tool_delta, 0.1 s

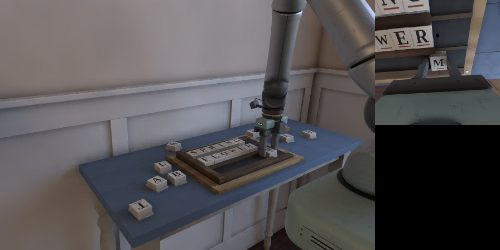R 282 380 881, 0 100 0, 81 0 58, 46. Base. Camera 1212, 0 31 95, 100 -1 0

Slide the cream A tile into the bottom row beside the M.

R500480500 B500500500
